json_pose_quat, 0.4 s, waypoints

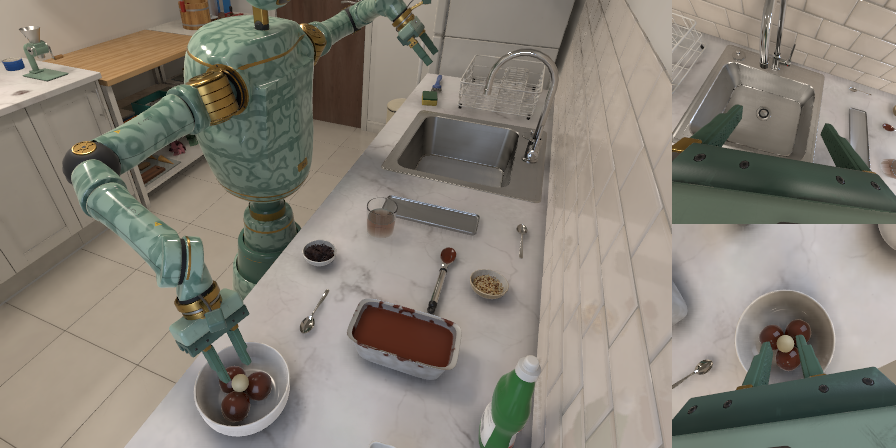R 369 -675 94, 40 -12 -91, -28 -96 0, 34. L 416 381 330, 71 6 -70, 8 -100 0, 110. Base. Camera 687 -973 716, -31 72 -62, 91 40 0
{"right": {"position": [0.369, -0.675, 0.094], "rotation": [0.031, 0.967, -0.140, 0.209], "gripper": 0.034}, "left": {"position": [0.416, 0.381, 0.330], "rotation": [0.017, -0.922, -0.038, -0.386], "gripper": 0.110}, "base": [0.000, 0.000, 0.000]}

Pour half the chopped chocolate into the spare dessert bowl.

{"right": {"position": [0.367, -0.634, 0.124], "rotation": [0.053, 0.953, -0.213, 0.210], "gripper": 0.047}, "left": {"position": [0.417, 0.381, 0.330]}}
